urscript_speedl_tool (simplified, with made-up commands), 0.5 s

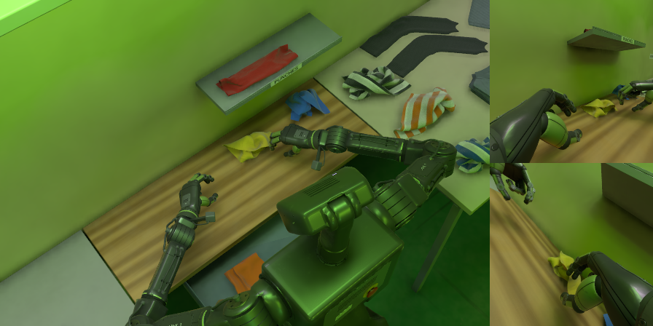R 37 1573 1089, -40 90 18, -82 -44 37, 34, tips 15 23 124, 24 71 125, 6 71 125, -10 40 66, -21 39 60. L -178 1523 919, 49 66 57, 35 45 -82, 33, tips 15 -23 125, 23 -71 125, 6 -71 126, -10 -40 66, -21 -39 60. Base. Camera 2433, -4 83 55, 100 5 0

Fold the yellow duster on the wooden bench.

right: speedl(in_tool([-0.008, 0.021, 0.023, -0.24, -0.08, 0.15]), a=5)
right: rq_move(166)
right: set_thumb([0.000, 0.000, 0.000])
right: set_index([0.000, 0.000, 0.000])
right: set_middle([0.000, 0.000, 0.000])
right: set_ring([0.000, 0.000, 0.000])
right: set_little([0.000, 0.000, 0.000])
left: speedl(in_tool([0.001, -0.072, 0.116, -0.04, -0.28, 0.53]), a=5)
left: rq_move(165)
left: set_thumb([0.000, 0.000, 0.000])
left: set_index([0.000, 0.000, 0.000])
left: set_middle([0.000, 0.000, 0.000])
left: set_ring([0.000, 0.000, 0.000])
left: set_little([0.000, 0.000, 0.000])
set_base([0.000, 0.000, 0.000])
